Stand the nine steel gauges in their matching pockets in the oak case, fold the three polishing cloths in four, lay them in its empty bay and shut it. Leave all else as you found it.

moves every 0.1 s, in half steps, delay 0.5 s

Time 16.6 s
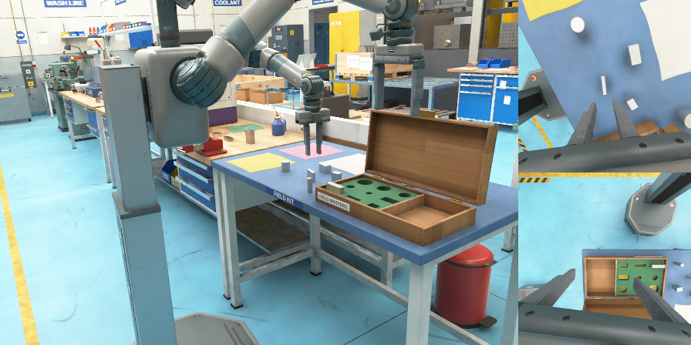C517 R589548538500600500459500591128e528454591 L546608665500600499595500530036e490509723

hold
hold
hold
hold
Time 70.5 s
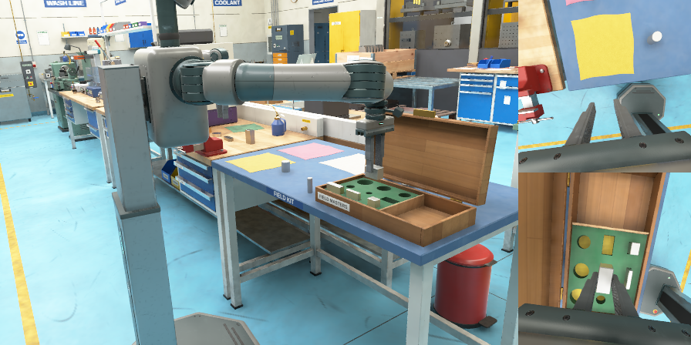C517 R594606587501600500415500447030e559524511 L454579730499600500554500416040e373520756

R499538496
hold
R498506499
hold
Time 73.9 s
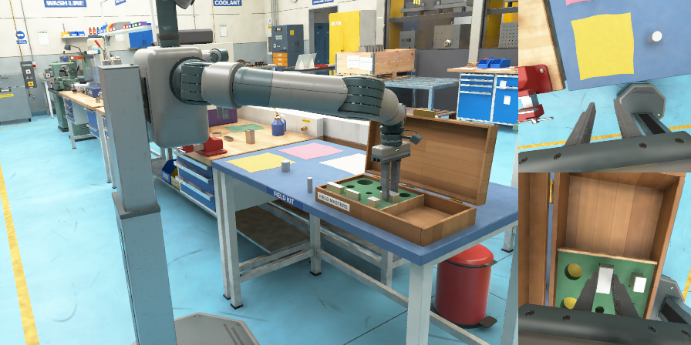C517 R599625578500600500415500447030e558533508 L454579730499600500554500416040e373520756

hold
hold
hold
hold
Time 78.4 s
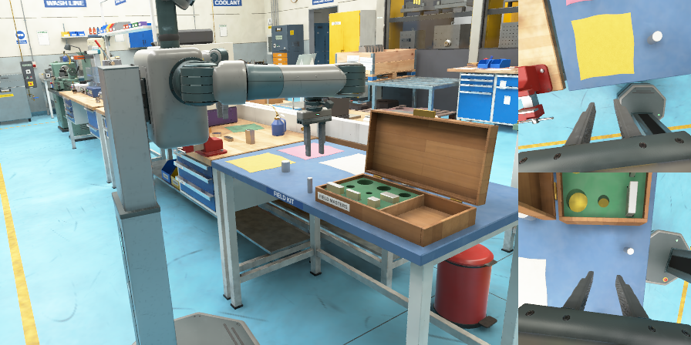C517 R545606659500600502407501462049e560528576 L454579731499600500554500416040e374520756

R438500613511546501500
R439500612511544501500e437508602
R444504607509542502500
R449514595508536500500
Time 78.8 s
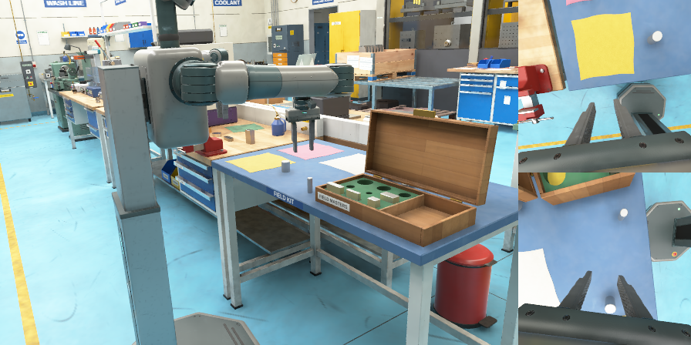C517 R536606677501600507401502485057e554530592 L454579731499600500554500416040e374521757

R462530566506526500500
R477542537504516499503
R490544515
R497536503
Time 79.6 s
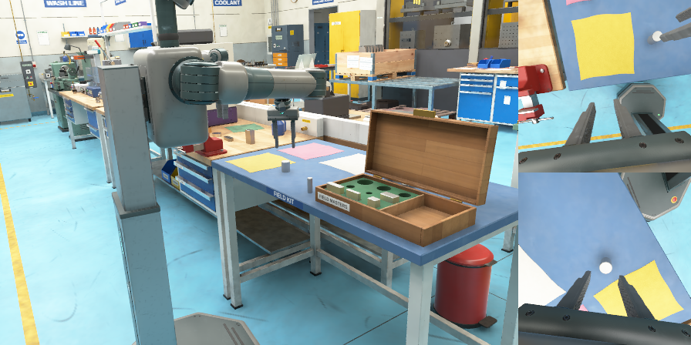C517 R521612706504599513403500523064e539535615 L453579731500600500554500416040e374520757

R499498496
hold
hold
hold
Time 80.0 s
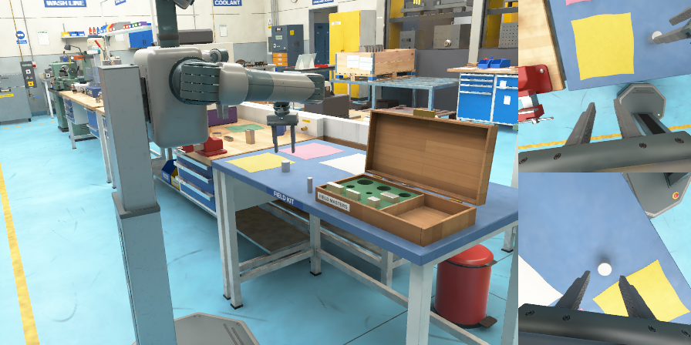C517 R521616706504599514403500524064e539537615 L454579730499600500554500416040e374520757

hold
hold
R499498496
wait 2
R501502496
R499510496
R499522496
R499534496
R499544498
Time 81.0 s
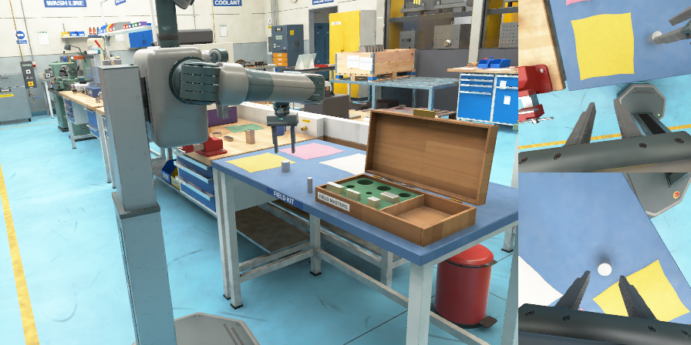C517 R521616706504599514403501524064e539537614 L454579730500600500554500416040e374520757

R499552496
R499552496
R499550496e487528506
R501538498
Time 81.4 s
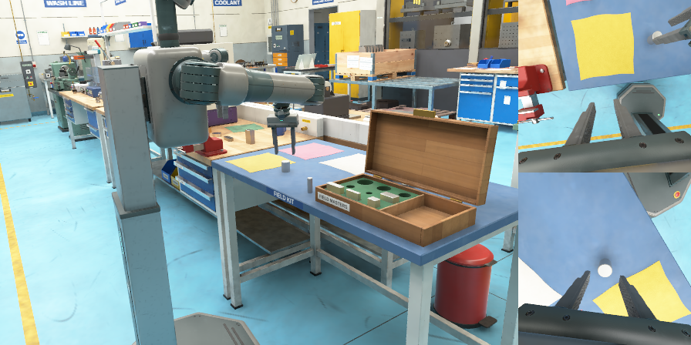C517 R521619706504599514403501524064e539539614 L454579730500600500554500416040e374520757

R501528498
R499516496
hold
hold
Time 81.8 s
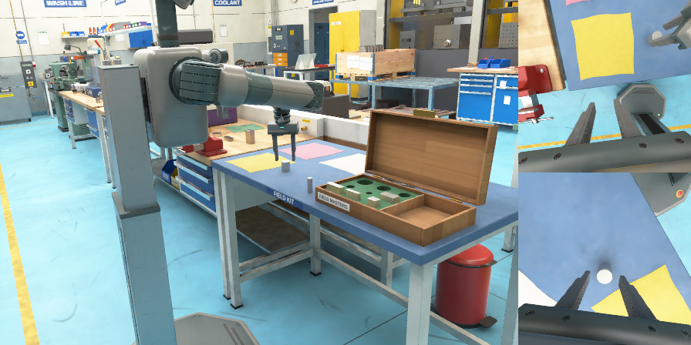C517 R521628706504599514403500524064e537544614 L454579731500600500554500416040e374520757

hold
R499498498500500500460
R499498498500500500460
R499498498500500500460
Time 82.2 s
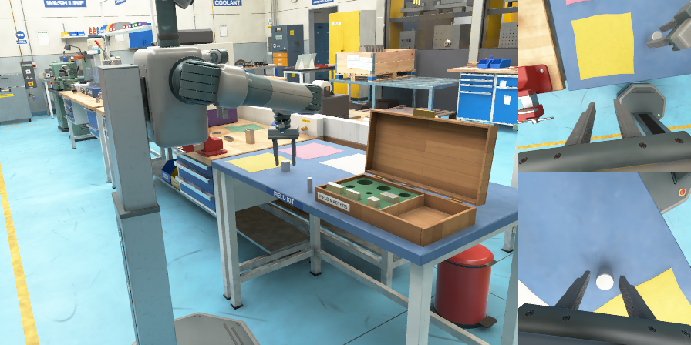C517 R521631706504599514403500524064e536546615 L454579730500600500554500416040e374520757

R499498496500500500463
hold
hold
R499490496
R499480496
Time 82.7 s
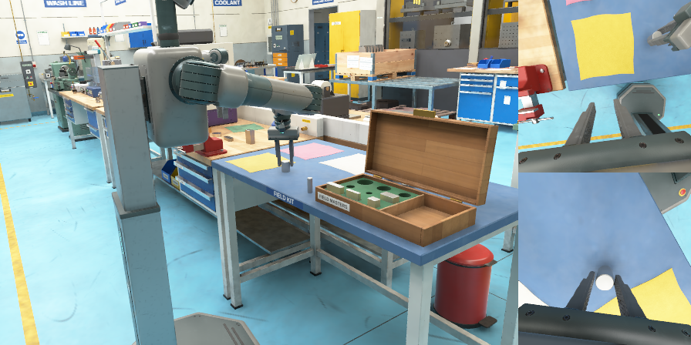C517 R521631706504599514403500524037e536546615 L454579730500600500554500416040e374520757

R499462498
R499442498
R497422497
R500404494e514446498
R511394480502506499500e525436487
R522396461500510500500
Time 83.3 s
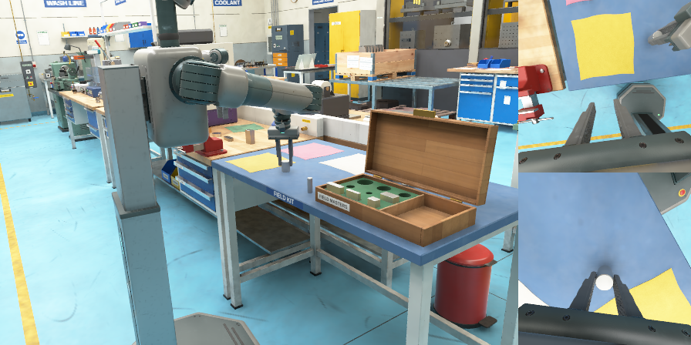C517 R522628706504599514403500524037e537545615 L454579731499600500554500416040e374520757

R540418433500518500500
R554446410500524500500
R565470395500528500500
R569484390500530500500e560490401
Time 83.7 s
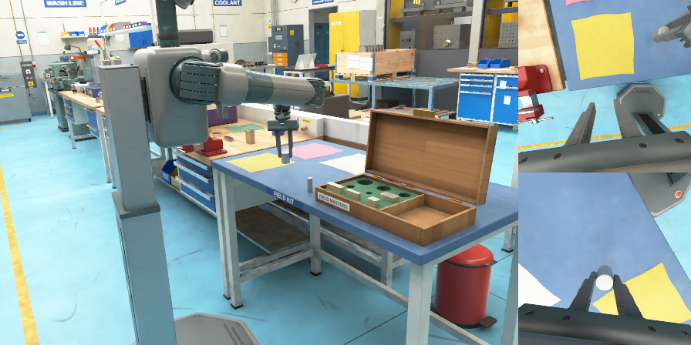C517 R522617705504599514403501524037e539538614 L454579731500600500554500416040e374520757

R569490388500532500500e554492402
R569492388498532501500e548490404
R569492388498532501500e545494399
R571492387498530501500e540494398
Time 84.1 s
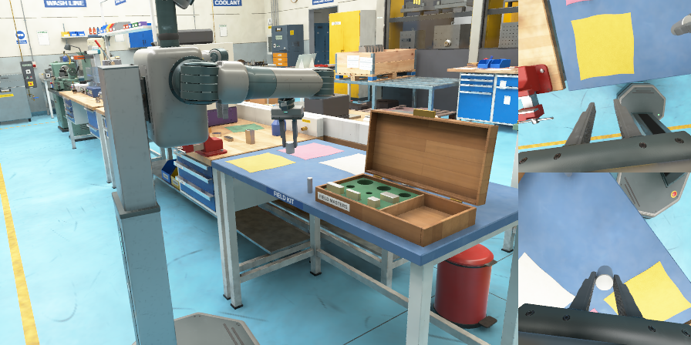C517 R530607692506599514407501537037e548532603 L454579730500600500554500416040e374520757

R571492387500530500500e536496397
R571492387500530500500e532494396
R571492387500532500500e527494395
R569492388500532500500e523492394
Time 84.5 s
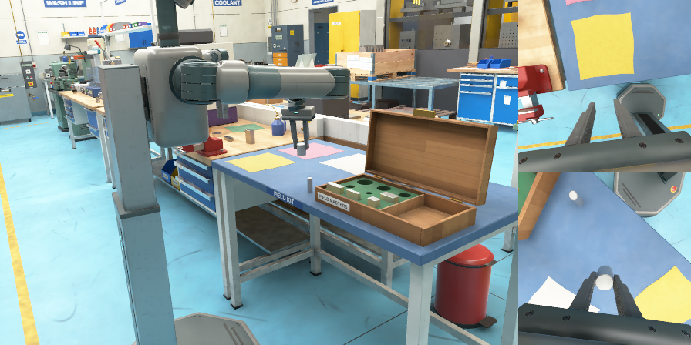C517 R540606677508599512414501550037e556530587 L454579730500600500554500416040e373520756

R569492388500532500500e518496398
R569492388500532500500e513496397
R569492388498530501500e509496398
R571494387498528501500e505494399
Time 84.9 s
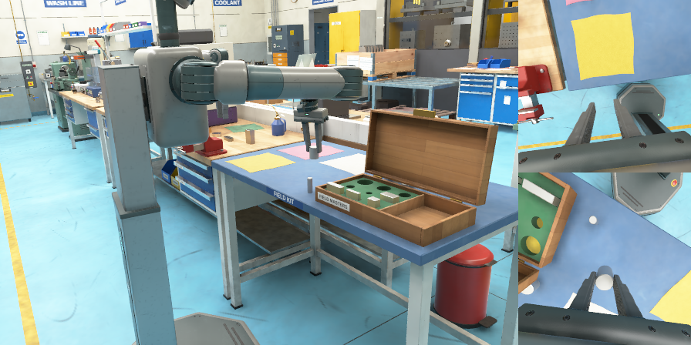C517 R553605658510599511424500565037e562530570 L454579730500600500554500416040e373520756

R574494391500524500500e502494400
R579494393500520500500e498494403
R584494398500514500500e495492408
R587496401e492496419
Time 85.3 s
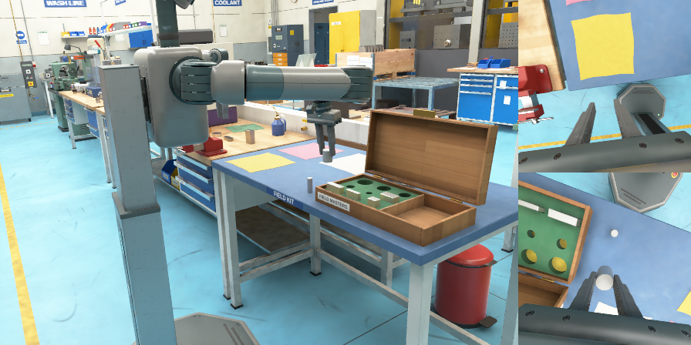C517 R563605641511599509436500577037e565529553 L454579730500600500554500416040e373520756

R590496405499504498500e491494422
R591496409e490498432
R593498408e489500437
R593496408e488500441
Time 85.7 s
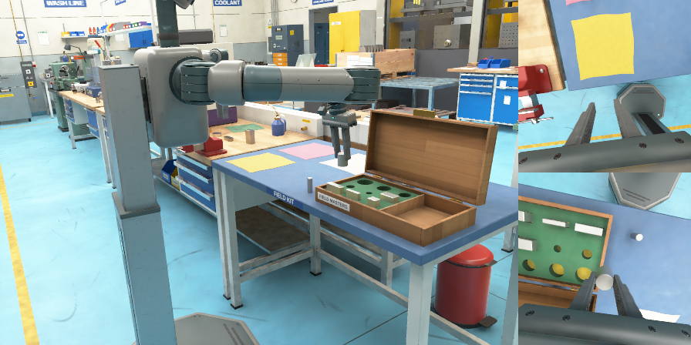C517 R574605627512599508444500583037e565528537 L454579730500600500554500416040e373520756

R592496406e487500444
R592498406e489498453
R593496408e488500458
R590500411e490500465
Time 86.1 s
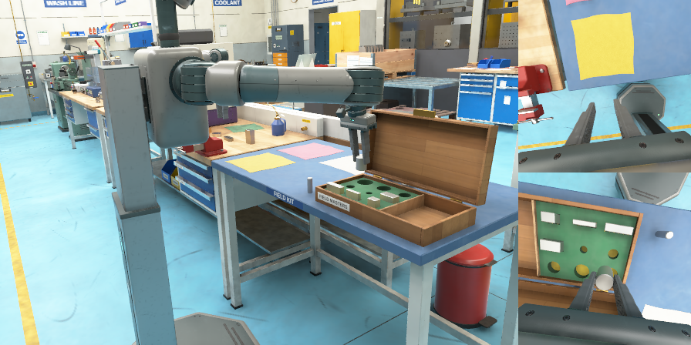C517 R588605613512599507445501584037e563527526 L454579730500600500554500416040e373520756

R578516423e494508479
R562538437
R538552458
R520556476
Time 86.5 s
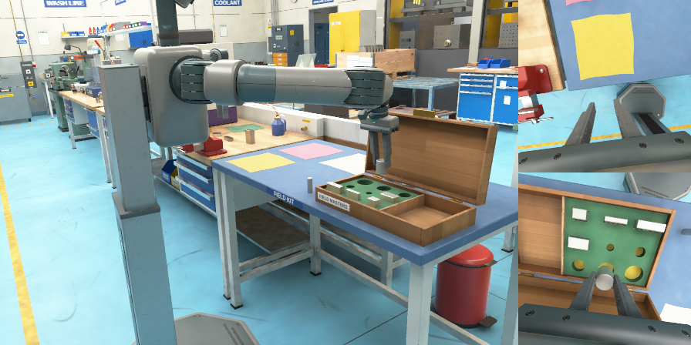C517 R603605600512599507445501584037e561527517 L454579730500600500554500416040e373520756

R506548490
R501536496
R498520499
R498508499
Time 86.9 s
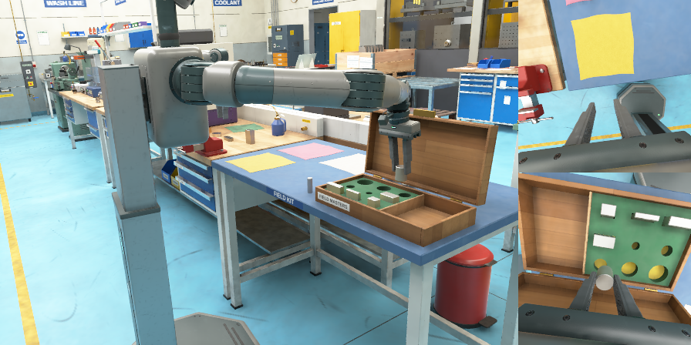C517 R614611589512599507445501584037e560529513 L454579730499600500554500416040e373520756

hold
hold
hold
hold
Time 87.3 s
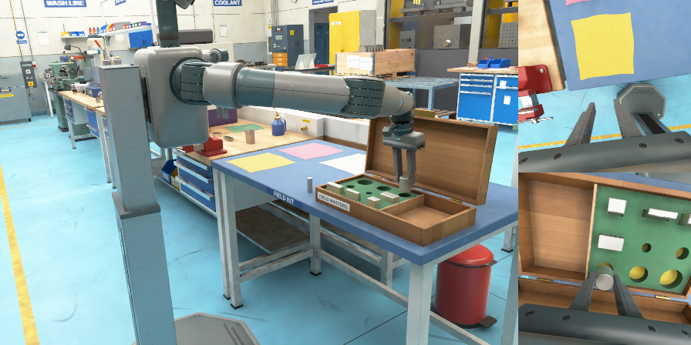C517 R615617588512599507445501584037e559533514 L454579730499600500554500416040e373520756

hold
R498494501
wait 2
R498498499
R498502499
R498506499
R498508499
R498510499
R498510499
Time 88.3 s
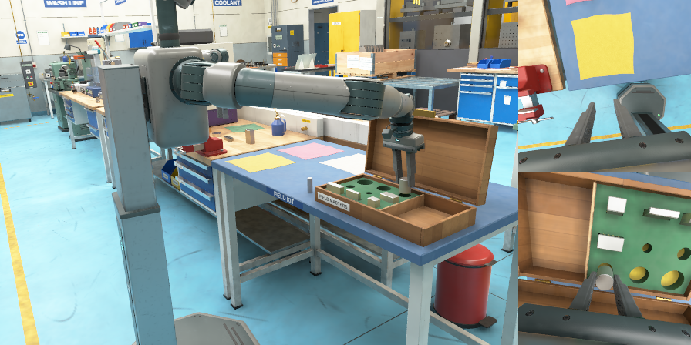C517 R615618588512599507445501584037e560533514 L454579730499600500554500416040e373520756

R498510499
R498510499
R498510499
R498508499
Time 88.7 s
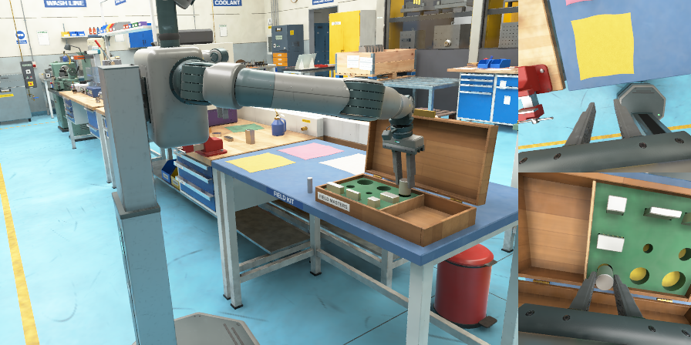C517 R615620588512599507445501584037e560534514 L454579730499600500554500416040e373520756

R498508499
R498508499
R498508499
R498510499
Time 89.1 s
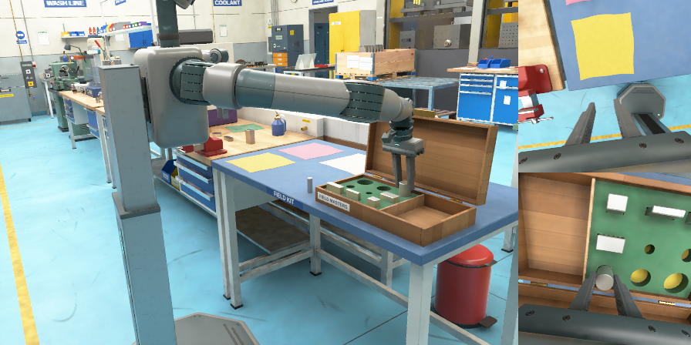C517 R615622588512599507445501584037e559536515 L454579730499600500554500416040e373520756

R498510499
R498510499
R498506499
hold
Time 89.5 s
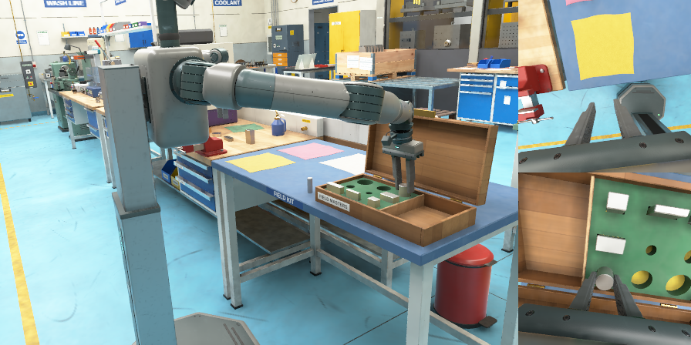C517 R615624588512599507445501584037e559537515 L454579730499600500554500416040e373520756

hold
R498496499
hold
hold
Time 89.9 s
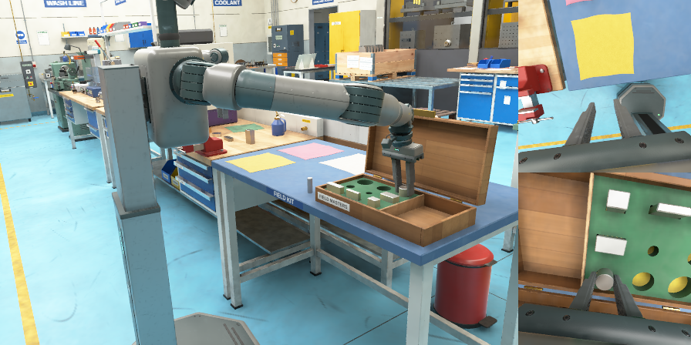C517 R615625588513599507445501584037e559538515 L454579730500600500554500416040e373520756

hold
hold
hold
R498498499500500500510
R498498499500500500508
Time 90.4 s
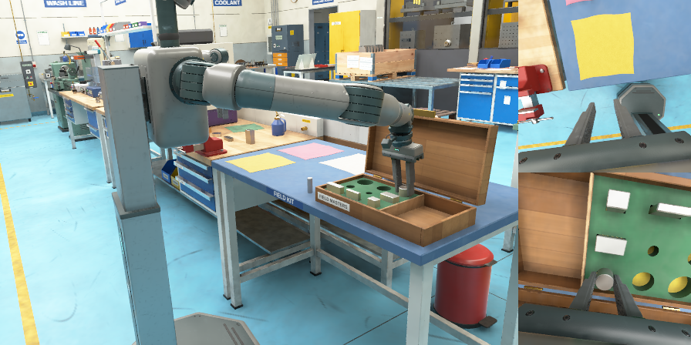C517 R615625588513599507445501584037e559538515 L454579730499600500554500416040e373520756

hold
hold
R499500498
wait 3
R498490499
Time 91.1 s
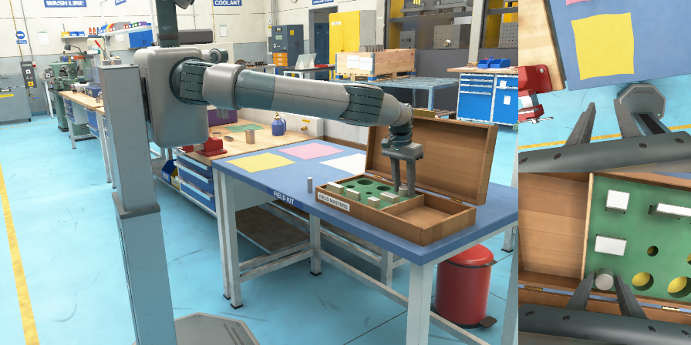C517 R615625588512599507445501584045e559538515 L454579730500600500554500416040e373520756

R497480497
R497464497
R495448497
R491428498
R486414502500498500500
R462412514499494502500
R438422531497490503500e505462505
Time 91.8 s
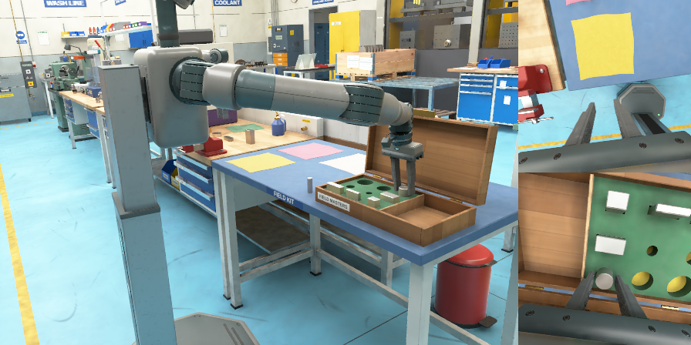C517 R614622588512599507445501584045e559537515 L454579730499600500554500416040e373520756

R414446549497486505500e506472513
R400470559497484505500e508482523 Le504498501
R393486563495482505500
R389496566495480505500
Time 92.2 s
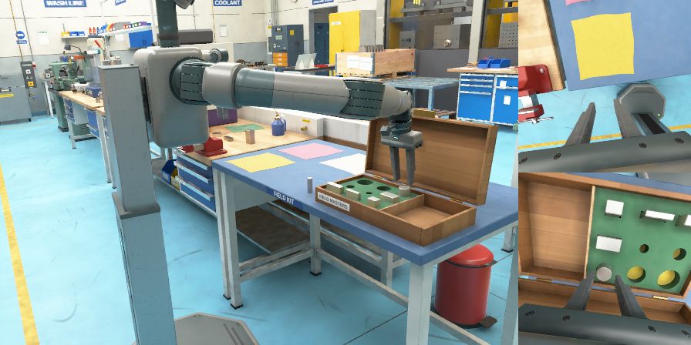C517 R612610589512599507444501583045e559532512 L454579730499600500554500416040e373520756

R389496566495480505500
R389498566495480505500
R389498566495482505500
R387498566495482505500e513502563
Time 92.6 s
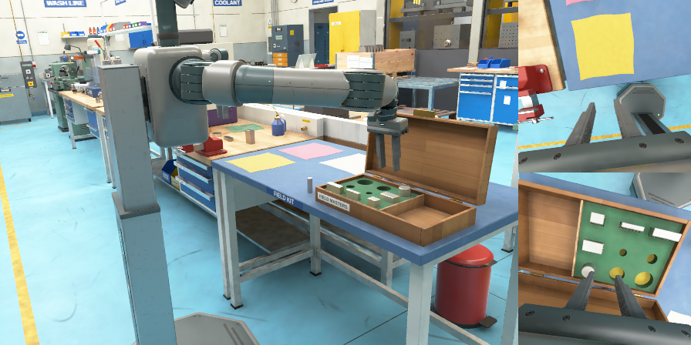C517 R597605598510599506437501578045e560528514 L454579730499600500554500416040e373520756

R387498566497482505500e513500569
R387498566497480505500e512500573
R389498564498480507500e510500576
R389496564496480507500
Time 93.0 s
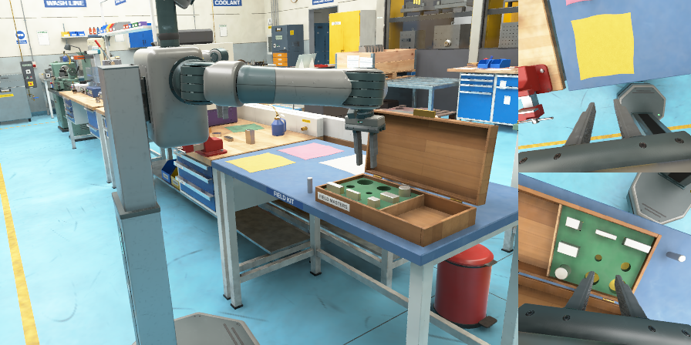C517 R582605608507600504430502572045e562528521 L454579730499600500554500416040e373520756

R389496564496480507500
R389498564495480505500
R396504560497482505500
R409514554497484505500
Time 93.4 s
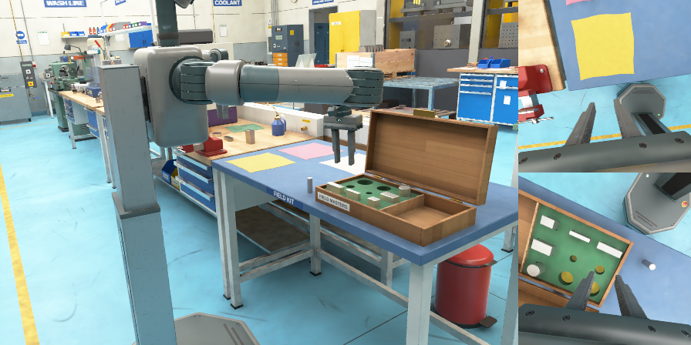C517 R563605620504600503423501563045e564528532 L453579730499600500554500416040e373520756

R433530537
R460542521
R481544507
R492536500
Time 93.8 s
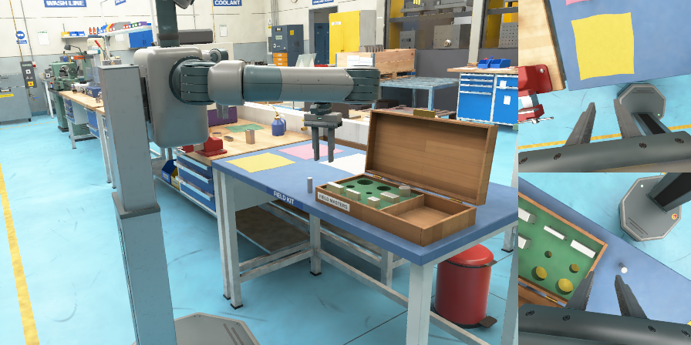C517 R547605630501600500417501555045e565529545 L454579731499600500554500416040e373520756

R498522499
hold
hold
hold
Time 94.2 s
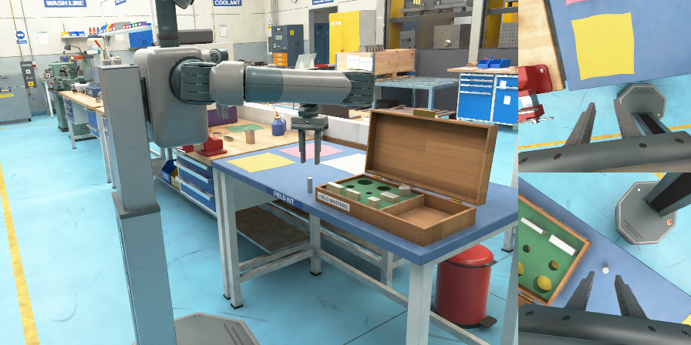C517 R540610634500600499415500552045e564533553 L454579731500600500554500416040e374520756

hold
hold
hold
R499500496
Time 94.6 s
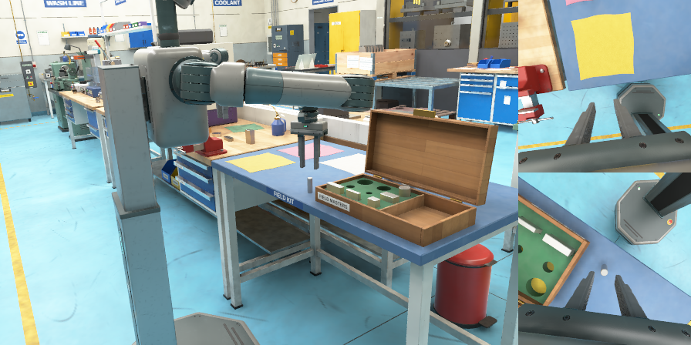C517 R540613634500600500415500552045e564535553 L454579730500600500554500416040e373520756

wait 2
R501504496
R501510496
R499522496
R499534496
R499546498e497522503
R499554498
R499554498
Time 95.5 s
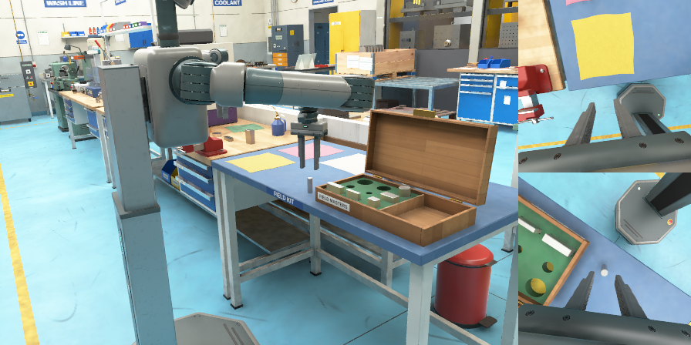C517 R540614634500600500415500552045e564536553 L454579730500600500554500416040e373520756

R499550496
R499538496
R499528496
R499516496
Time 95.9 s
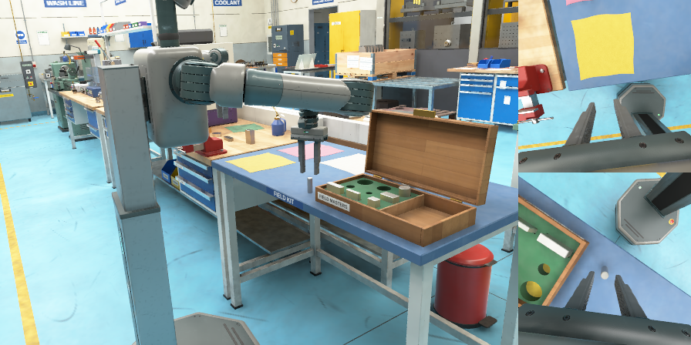C517 R540622633499600500415500552045e563539553 L454579730500600500554500416040e373520756

hold
R499502498
hold
hold
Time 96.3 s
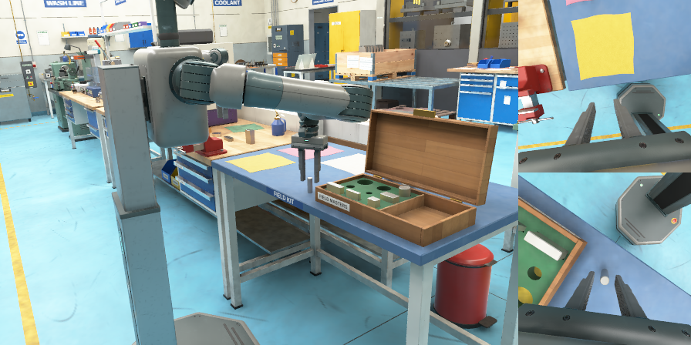C517 R540628633499600500415500552045e563543553 L454579730500600500554500416040e373520756

hold
R499498498500498500460
R499498498500498500460
R499498498500500500460
hold
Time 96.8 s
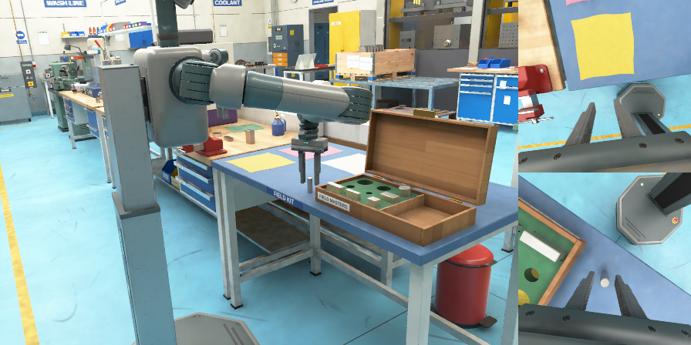C517 R540629633500600500415500552045e563544553 L454579730500600500554500416040e373520756

hold
hold
R499490496
R499480496
R499464498
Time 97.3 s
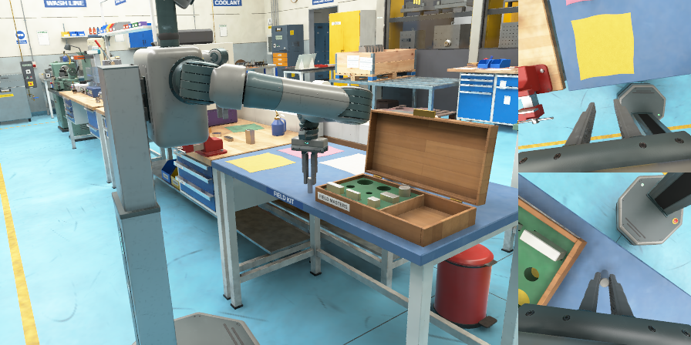C517 R540629633499600499415500552019e563544553 L454579730500600500554500416040e373520756

R499448498
R499426498
R501410496
R513398486500496500500
R531400471500494500500e509432466
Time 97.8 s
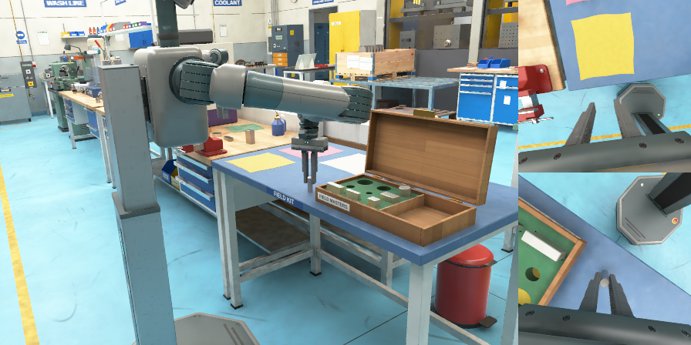C517 R540626633500600500415500552019e563543553 L454579730499600500554500416040e373520756

R556420454500488500500
R576448436500486500500
R590472426500484500500
R597486422500482500500
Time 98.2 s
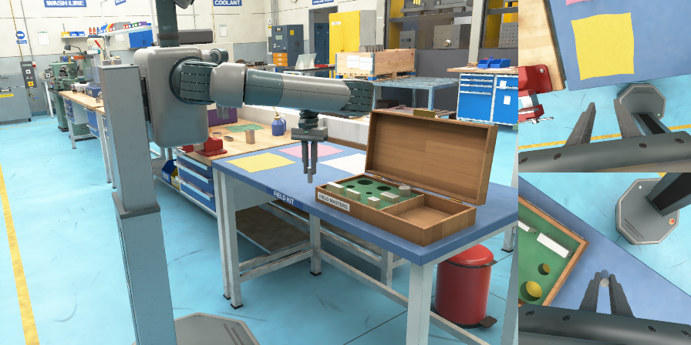C517 R541613633500600500414500552019e564536552 L454579731500600500554500416040e373520756

R598492419500482500500
R600494419500482500500
R600492419499482498500e490486426
R600492419499482498500
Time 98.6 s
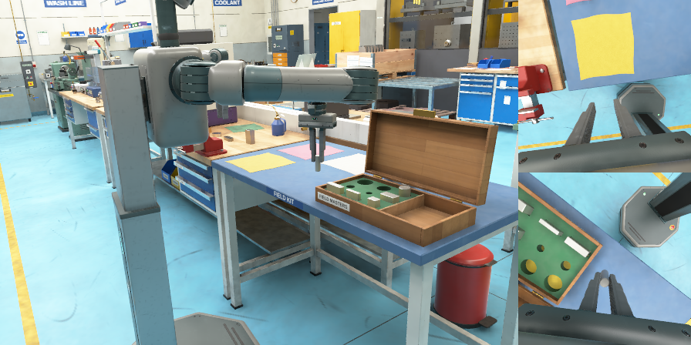C517 R553604624499600500411500545019e565528542 L454579730500600500554500416040e373520756

R600494419499482498500
R598498419500482500500
R586516429500484500500
R569536442500486500500
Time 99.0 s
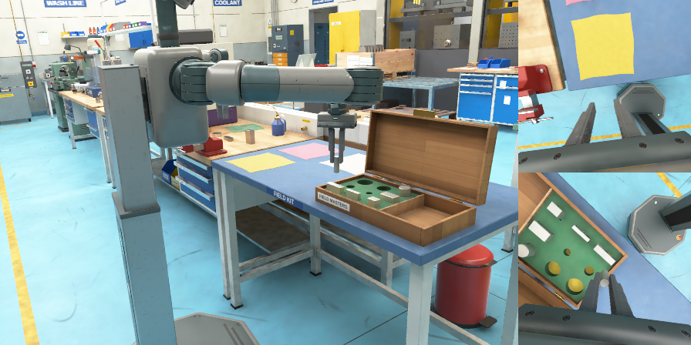C517 R566604613499600500407499537019e564527529 L454579730500600500554500416040e373520756

R544552463
R521558480
R506552492
R501538496499500498500
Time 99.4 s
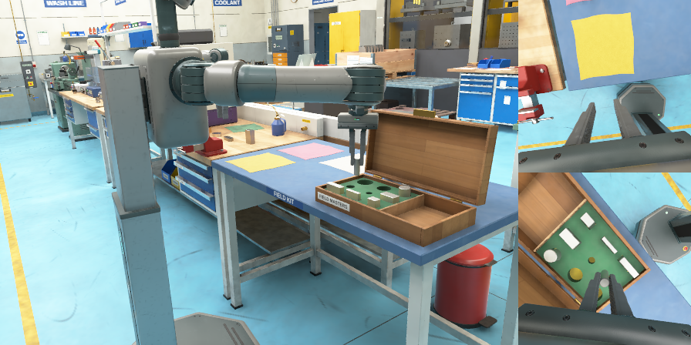C517 R582604601499600500404499528019e562526519 L454579730500600500554500416040e373520756

R499522496
hold
hold
hold
